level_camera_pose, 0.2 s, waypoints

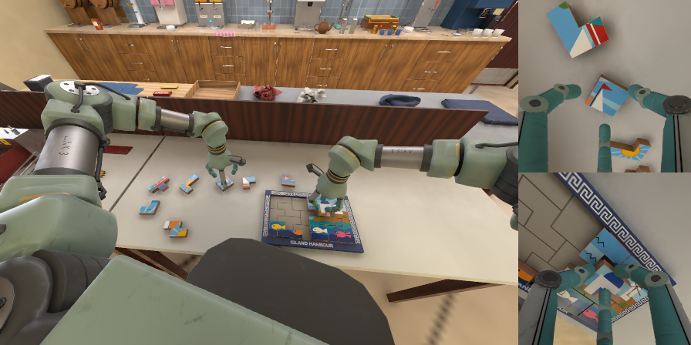R 227 538 327, 0 100 0, 99 0 17, 30, tips 0 -23 146, 20 11 146, -20 12 146. L -143 542 455, 0 100 0, 20 0 -98, 72, tips 0 44 147, 38 -22 146, -38 -22 146. Base. Head 19 48. Camera 586, 0 75 66, 100 0 0
R557634332500600500599500517030t500500500i500500500m500500500 L464636364500600500520500402072t500500500i500500500m500500500 B500500500 E500500

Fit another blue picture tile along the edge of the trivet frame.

R557635332500600500599500516015t500510496i485492493m515492494 L464637364500600500520500402072
